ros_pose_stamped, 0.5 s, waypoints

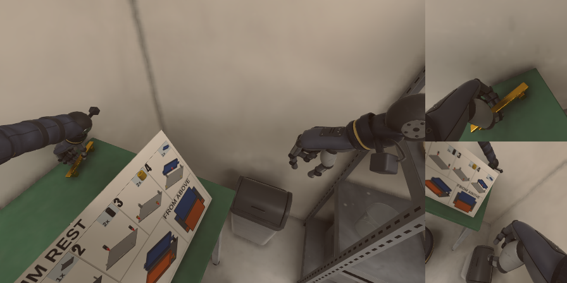R 429 -199 236, 0 0 -100, 57 82 0, 13, tips 15 27 124, 15 66 125, 6 43 74, -10 40 66, -21 39 60. L 602 548 32, 0 0 -100, -8 -100 0, 13, tips 16 -33 124, 20 -61 125, 4 -60 126, -12 -59 122, -27 -57 109. Base. Head 3 45. Camera 131 4 615, 71 4 -71, 5 -100 0
right_pose: {position: {x: 0.4294, y: -0.1995, z: 0.2360}, orientation: {x: -0.298, y: -0.954, z: 0.002, w: 0.001}}
right_gripper: {position: 0.0128}
right_thumb: {thumb_x: 0.0152, thumb_y: 0.0270, thumb_z: 0.1243}
right_index: {index_x: 0.0153, index_y: 0.0665, index_z: 0.1254}
right_middle: {middle_x: 0.0064, middle_y: 0.0432, middle_z: 0.0743}
right_ring: {ring_x: -0.0097, ring_y: 0.0400, ring_z: 0.0658}
right_little: {little_x: -0.0213, little_y: 0.0390, little_z: 0.0597}
left_pose: {position: {x: 0.6015, y: 0.5477, z: 0.0315}, orientation: {x: 0.999, y: -0.041, z: -0.001, w: 0.002}}
left_gripper: {position: 0.0130}
left_thumb: {thumb_x: 0.0158, thumb_y: -0.0328, thumb_z: 0.1238}
left_index: {index_x: 0.0205, index_y: -0.0612, index_z: 0.1252}
left_middle: {middle_x: 0.0041, middle_y: -0.0603, middle_z: 0.1255}
left_ring: {ring_x: -0.0125, ring_y: -0.0590, ring_z: 0.1218}
left_little: {little_x: -0.0273, little_y: -0.0573, little_z: 0.1092}
base: {forward: 0.0000, left: 0.0000, turn_left: 0.000}
head: {pan: 0.053, tilt: 0.785}

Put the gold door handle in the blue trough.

right_pose: {position: {x: 0.4295, y: -0.1995, z: 0.2359}, orientation: {x: -0.298, y: -0.954, z: 0.002, w: 0.001}}
right_gripper: {position: 0.0127}
right_thumb: {thumb_x: 0.0154, thumb_y: 0.0276, thumb_z: 0.1245}
right_index: {index_x: 0.0149, index_y: 0.0667, index_z: 0.1252}
right_middle: {middle_x: 0.0063, middle_y: 0.0433, middle_z: 0.0745}
right_ring: {ring_x: -0.0098, ring_y: 0.0400, ring_z: 0.0659}
right_little: {little_x: -0.0207, little_y: 0.0390, little_z: 0.0591}
left_pose: {position: {x: 0.6007, y: 0.5477, z: 0.0510}, orientation: {x: 0.999, y: -0.040, z: 0.000, w: 0.002}}
left_gripper: {position: 0.0000}
left_thumb: {thumb_x: 0.0167, thumb_y: -0.0487, thumb_z: 0.1188}
left_index: {index_x: 0.0205, index_y: -0.0520, index_z: 0.1221}
left_middle: {middle_x: 0.0044, middle_y: -0.0557, middle_z: 0.1229}
left_ring: {ring_x: -0.0121, ring_y: -0.0563, ring_z: 0.1210}
left_little: {little_x: -0.0270, little_y: -0.0579, little_z: 0.1092}
base: {forward: 0.0001, left: 0.0000, turn_left: 0.000}
